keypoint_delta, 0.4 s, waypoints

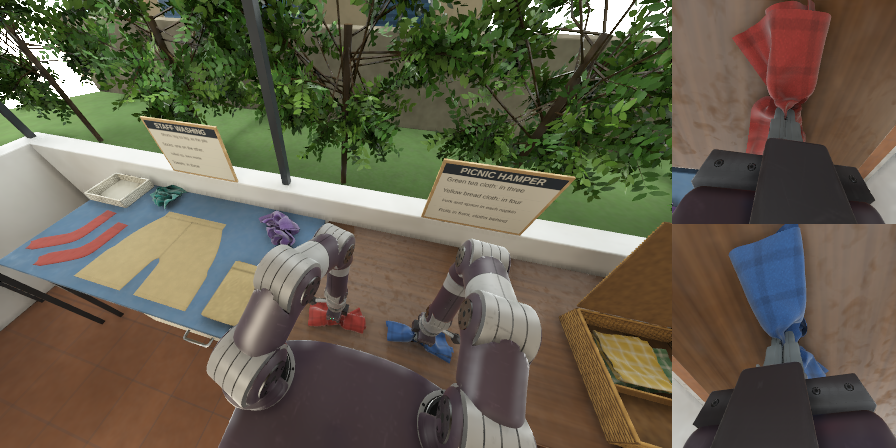R 315 925 250, 0 100 1, 29 -1 96, 6. L 1 927 328, 0 100 0, -29 0 -96, 3. Base. Head 15 48. Camera 959, 0 74 67, 100 0 0

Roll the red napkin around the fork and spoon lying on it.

R500498500495500483503501511 L500498499494501484505500519 B500500500
